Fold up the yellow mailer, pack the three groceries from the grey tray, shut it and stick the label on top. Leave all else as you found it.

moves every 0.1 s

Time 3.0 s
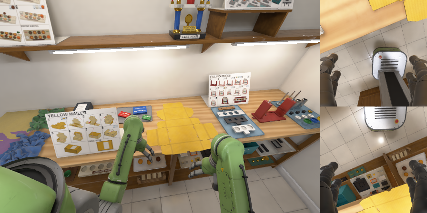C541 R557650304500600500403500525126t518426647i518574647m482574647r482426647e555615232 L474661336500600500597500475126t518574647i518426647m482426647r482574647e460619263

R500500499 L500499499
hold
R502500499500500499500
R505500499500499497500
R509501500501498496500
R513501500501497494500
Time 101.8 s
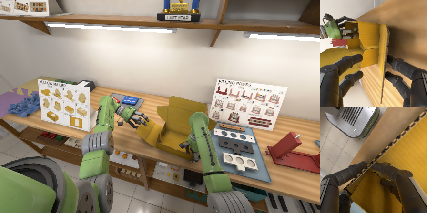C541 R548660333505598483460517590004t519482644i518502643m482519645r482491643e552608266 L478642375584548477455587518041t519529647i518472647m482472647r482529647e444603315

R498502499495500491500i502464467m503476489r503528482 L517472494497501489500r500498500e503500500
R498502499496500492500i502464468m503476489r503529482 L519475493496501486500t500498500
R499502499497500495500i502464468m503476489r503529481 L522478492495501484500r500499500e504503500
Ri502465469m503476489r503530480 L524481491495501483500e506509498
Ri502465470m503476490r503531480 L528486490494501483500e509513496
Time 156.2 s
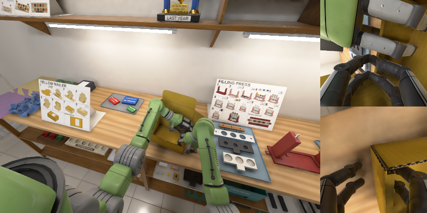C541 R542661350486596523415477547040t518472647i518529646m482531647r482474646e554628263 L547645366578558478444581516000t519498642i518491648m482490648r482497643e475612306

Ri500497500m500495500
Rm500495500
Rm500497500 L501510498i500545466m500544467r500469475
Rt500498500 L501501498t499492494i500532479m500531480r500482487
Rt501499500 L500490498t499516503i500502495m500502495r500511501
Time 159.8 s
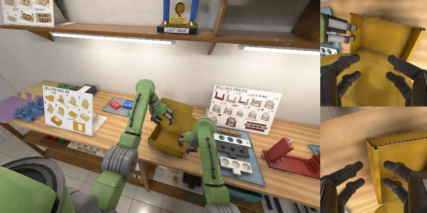C541 R542659349486596523415477547037t519474646i518526646m482526646r482474646e553628263 L510630370537593504410535525050t518533647i518467647m482468647r482533647e469603298

R500491499e500492501 L500491499e500492501
R500491499e500492501 L500491499e500492501
R500491499e500492501 L500491499e500492501
R500491499e500492501 L500491499e500492501
R500493499e500492500 L500493499e500493500
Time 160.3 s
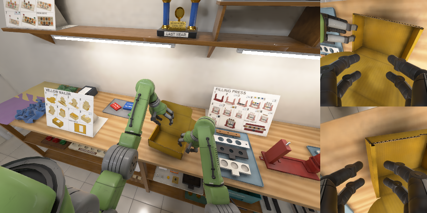C541 R542659349486596523415477546037t519474646i518526646m482526646r482474646e553628263 L510630370537593504410535525050t518533647i518467647m482468647r482533647e469602298

Re500493499 Le500496500
L500499498
Re500499500 Le500500500
hold
hold
R511487494500498500500 L475506509500497503500t500505500i500495500m500494500r500505500
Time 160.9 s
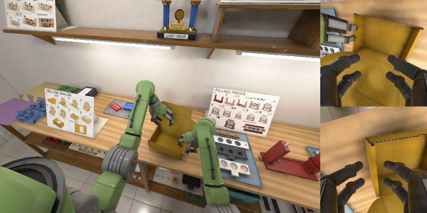C541 R542660349486596523415477546037t519474646i518526646m482526646r482474646e553627262 L510631370537593504410535525050t518533647i518467647m482468647r482533647e469603298

R522475488500496500500 L451514519500494506500t500511500i500489500m500488500r500511500
R533474482500492500500 L441517523499493507500t500516500i500484500m500484500r500516500
R543479478500488501500 L440516524500493508500t500517500i500482500m500482500r500518500
R549483475500485502500 L441516524500493508500t500517500i500482500m500482500r500518500
R553485474500483502500 L441517523501492508500t500519500i500482500m500482500r500518500
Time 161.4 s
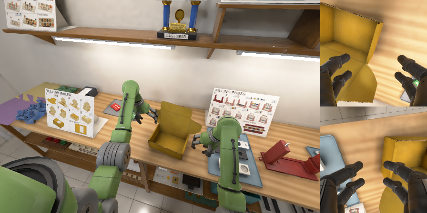C541 R560649340481596521408475531037t519473646i518526646m482526646r482474646e560623258 L481640382526597506404525514092t518554647i518446647m482446647r482554647e461604305

R554486473501483501500 L441517523501492508500t500518499i500482499m500482499r500518499
R550487474501485501500 L441516523501493508500t500515498i500482497m500482497r500518497e482508519
R531492483500490501500 L441516523502493508500t500513497i500485496m500485496r500515496e482507519
R511497494500496500500e502483497 L441516524502492508500t500507498e490505509
L440517524502492508500t500505498m500495498r500505498e480499518
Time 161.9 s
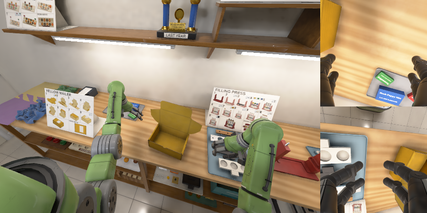C541 R579644331474595518405472511037t519473646i518526646m482526646r482474646e565616255 L448650394511599509401511501126t518579644i518421644m482421644r482578644e451606314

L440516524502493508500
L440517523503493508500
L445513522504493507500
L466509513503495505500
L487501504
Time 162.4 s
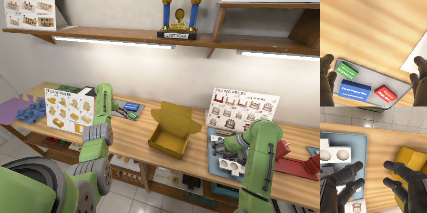C541 R579644331475595518404473511037t519473646i518526646m482526646r482474646e566614254 L421658405500599511401501489126t518581643i518420643m482420643r482580643e441601323

hold
hold
L502499499
R500499499
B501503498
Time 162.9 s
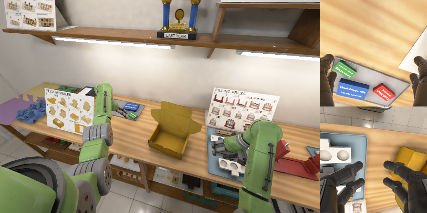C541 R579644331475595518404473511037t519473646i518526646m482526646r482474646e565614254 L420657406498599512401500489126t518581643i518420643m482420643r482580643e441601323

B503511491
B505522482
B508533472
B511542465
B514550459
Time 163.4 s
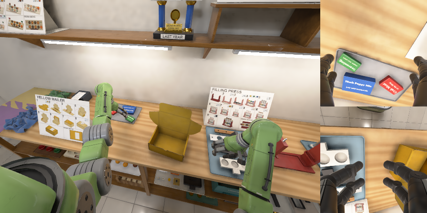C541 R579644331475595518404473511037t519473646i518526646m482526646r482474646e564614255 L419657406498599513401500489126t518581643i518420643m482420643r482580643e439601324

B515554455
B515556453
B515554454
B514551457
B513545462
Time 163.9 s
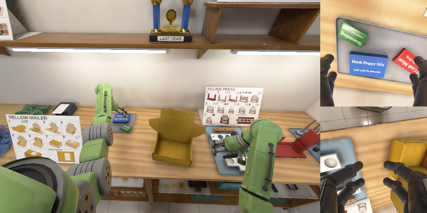C541 R580644331475595518404473511037t519473646i518526646m482526646r482474646e566614254 L421658406499599512401500489126t518581643i518420643m482420643r482580643e442601323

B510537469
B507527477
B504516486
hold
hold
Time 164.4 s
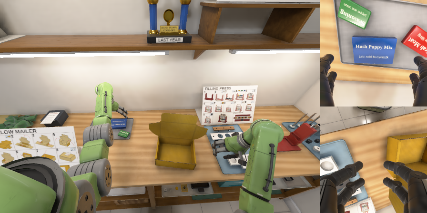C541 R580644330475595518404473511037t519473646i518526646m482526646r482474646e567614253 L421658405499599512401500489126t518581643i518420643m482420643r482580643e443602322

hold
hold
hold
hold
hold
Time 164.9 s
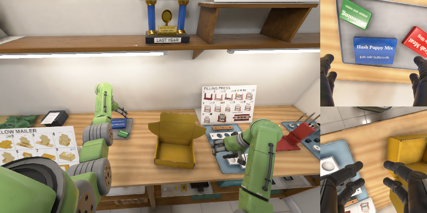C541 R579644331475595518404473511037t519473646i518526646m482526646r482474646e566614254 L420658406499599512401500489126t518581643i518420643m482420643r482580643e441601323

hold
hold
L503513500t500499500m500501500
L503528502500501500500
L502532502
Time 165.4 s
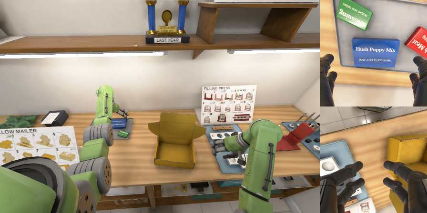C541 R579644331475595518404473511037t519473646i518526646m482526646r482474646e565614255 L420664406499599512401500489126t518580643i518420643m482420643r482580643e441603324

L501528502
L501525501
L501521500m500499500
L501518499
L501516498
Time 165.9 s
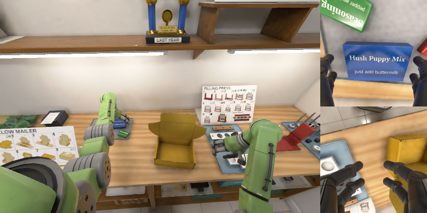C541 R579644331475595518404473511037t519473646i518526646m482526646r482474646e565614254 L421677407499599512401500490126t518580643i518420643m482420643r482580643e441604325

L501509499
L501503498
hold
hold
hold
hold
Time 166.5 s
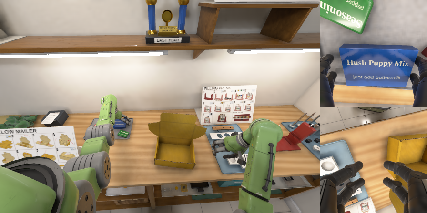C541 R579644331475595518404473511037t519473646i518526646m482526646r482474646e565614254 L421680407499599512401500490126t518580643i518420643m482420643r482580643e441605325

hold
L501498498
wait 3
Lt500496503i500506503m500507503r500495503
hold
L501499498t500496503i500506503r500495503
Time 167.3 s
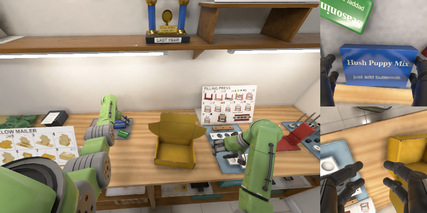C541 R579644331475595518404473511037t519473646i518526646m482526646r482474646e566614254 L421680407499599512401500490126t518578645i518423645m482424645r482578645e441605325

Lt500501499i500505501m500503501r500499500
Li500505501m500507501
Li500505500
Li500505500m500505500
Li500504500m500504500r500501500
Li500505500m500504500
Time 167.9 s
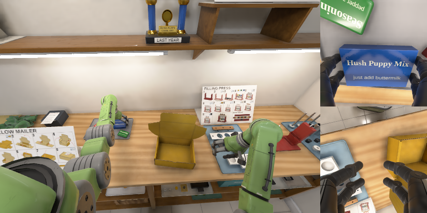C541 R579644331475595518404473511037t519473646i518526646m482526646r482474646e566614254 L421680407499599512401500490126t518579644i518435647m482435647r482579644e441605325

Li500505500m500504500
Li500504500m500504500
Li500504500m500504500
Li500504500m500504500
Lt500489504i500505501m500505501r500491503
Lt500481506i500515502m500515502r500480506
Lt500475507i500527502m500527502r500470508
Lt500476506i500532501m500532501r500471507
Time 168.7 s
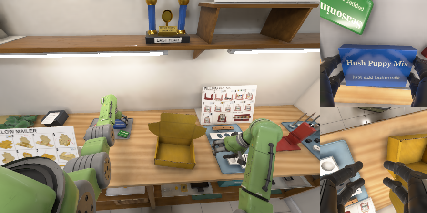C541 R579644331475595518404473511037t519473646i518526646m482526646r482474646e566614254 L421680407498599512401500490120t518575645i518438647m482438647r482574646e441605325

Lt500478506
Lm500533501
Lm500532501
L501493498
L501481498
L501466498i500530501m500530501r500473506
L502454496
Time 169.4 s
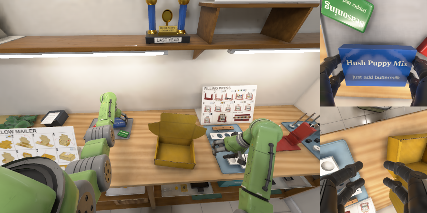C541 R579644330475595518404473511037t519473646i518526646m482526646r482474646e566614254 L421673407499599512401500490120t519575646i518438647m482438647r482574646e442605323

L507454487
L514464473498500500500
L522478458497500499500
L528487448497500499500
L532493442496500499500
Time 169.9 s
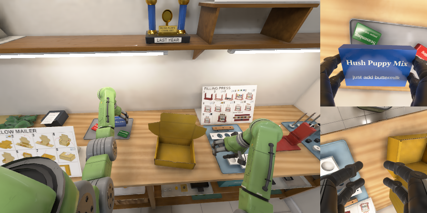C541 R579644330475595518404473511037t519473646i518526646m482526646r482474646e566614254 L430657391499599511401500490120t519575646i518438647m482438647r482574646e447611310

L534494440496500499500t500479505i500531501m500531501r500474506
L535495443496501499500
L537496448496501499500e516508461
L541496454496501499500
L545497462497502499500
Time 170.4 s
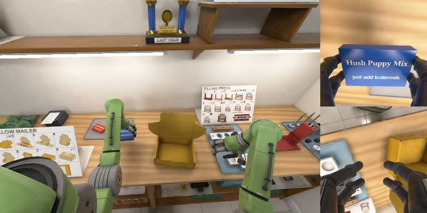C541 R579644331475595518404473511037t519473646i518526646m482526646r482474646e565614255 L450655363500600507400500490120t519575646i518438647m482438647r482574646e456618286

L550498469498503499500
L554499476499504499500
L557499482500504500500
L561499488501505500500
L563500491501505499500t500480505r500475506
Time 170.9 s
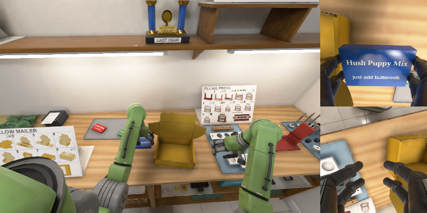C541 R579644331475595518404473511037t519473646i518526646m482526646r482474646e565614255 L479654352499600508400499497120t519575645i518438647m482438647r482574646e463617276

L563500492501505499500
L563499492502505499500e519500506
Re500500501 L564499492502505499500e521502509
L563499492502506499500
L564499492502506499500
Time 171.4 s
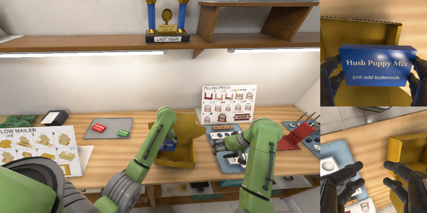C541 R579643331475595518404473511037t519473646i518526646m482526646r482474646e565613255 L512654349500599511400499507120t519575645i518438647m482438647r482574646e474615280

L550499494502504499500
L524498496
L505498498
Li500532501m500532501r500476506
hold
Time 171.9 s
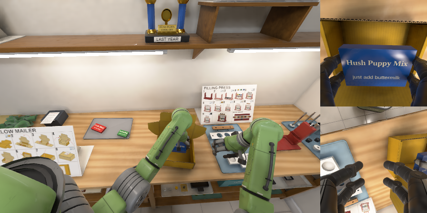C541 R579643331475595518404473511037t519473646i518526646m482526646r482474646e565613255 L525654347501599512401499510120t519575645i518438647m482438647r482574646e479614282

hold
hold
L499500501
hold
hold
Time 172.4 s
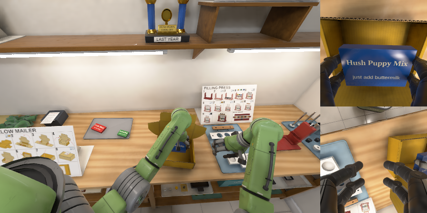C541 R579643331475595518404473511037t519473646i518526646m482526646r482474646e565613255 L525654348501599512401500510120t519575645i518438647m482438647r482574646e479614282

hold
L498514499
L498530499t500481505i500533501m500533501r500477506
L498537499
L499536499
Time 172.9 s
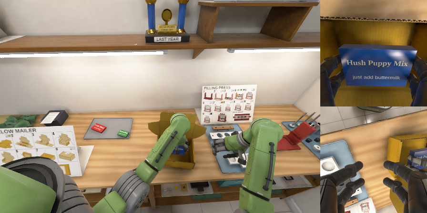C541 R579643331475595518404473511037t519473646i518526646m482526646r482474646e565613255 L525664348501599512401500510120t519575645i518439647m482439647r482575646e478619281

L499532499
L499527499
L499521499
L499515499
L499508499
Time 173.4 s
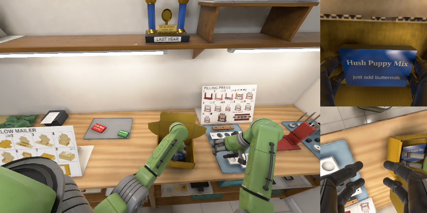C541 R579643331475595518404473511037t519473646i518526646m482526646r482474646e565613255 L525678348501599512401500510120t519575645i518439647m482439647r482575646e477625280

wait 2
Lt500486504i500525502m500525502r500483505
Lt500495501i500508501m500508501r500494502
Lt500501500i500499500m500499500r500501500
L499500499i500499500r500501500
Lt500501501i500498501m500498501r500501500
Lt500502500i500498500m500498500r500501499
Lt500504498i500493500m500493500r500504497
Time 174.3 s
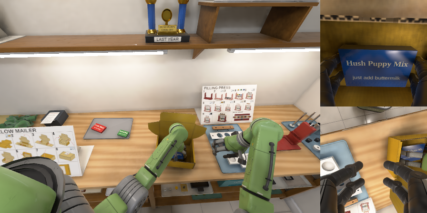C541 R579643331475595518404473511037t519473646i518526646m482526646r482474646e565613255 L525679348501599512401500510126t519579644i518435647m482435647r482578645e477625279

Li500487498m500487498r500506497
Lt500501499r500503498
Lt500497501r500499500
Lr500496502
Lt500497501
hold
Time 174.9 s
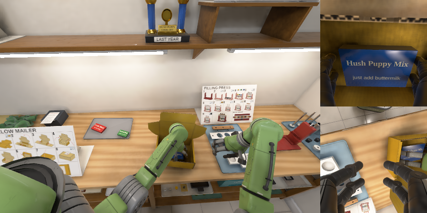C541 R579643331475595518404473511037t519473646i518526646m482526646r482474646e565613255 L525679348501599512401500510126t519578644i518422645m482422645r482579644e477625279

hold
L500496499
L500477499
L499457500
L495450500
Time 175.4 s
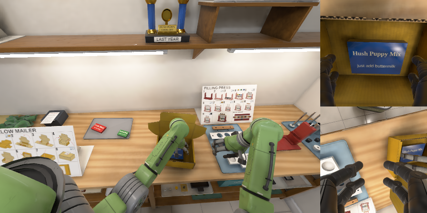C541 R579643331475595518404473511037t519473646i518526646m482526646r482474646e565613255 L525667348501599513401500510126t519578644i518422645m482422645r482578644e477622280

L488453500
L475464501499498500500
L462475503498497500500
L449487505497496500500
L439495506497495500500
